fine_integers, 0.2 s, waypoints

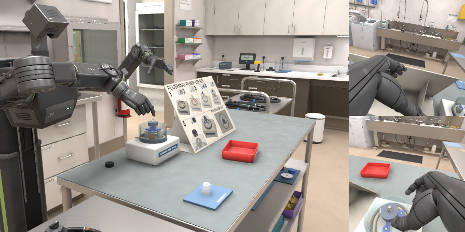R 510 -27 1082, 24 53 -81, 91 -41 0, 32, tips 13 8 105, 13 70 106, 5 37 63, -8 34 55, -18 33 50. L 455 302 1199, 26 -75 -61, -96 -23 -14, 81, tips 13 10 103, 18 -89 104, 3 -89 105, -11 -90 102, -24 -88 86. Base. Camera 898 -1101 1345, -25 94 -24, 97 26 1
50963,-2701,108204,-22823,-14714,-7308,3247,1270,821,10455,1300,6999,10579,507,3658,6263,-791,3374,5537,-1807,3300,4964,45543,30157,119947,18871,-16039,10528,8060,1264,1031,10331,1775,-8900,10427,331,-8949,10526,-1057,-9014,10209,-2366,-8786,8575,0,0,0

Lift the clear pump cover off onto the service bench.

51463,-1484,106177,-22811,-14747,-7329,3250,1292,784,10455,1258,7042,10573,508,3661,6290,-791,3374,5546,-1793,3298,4964,45529,30126,119959,18880,-16043,10513,8060,1264,1029,10332,1776,-8898,10428,331,-8947,10526,-1057,-9014,10208,-2366,-8785,8576,11,0,0
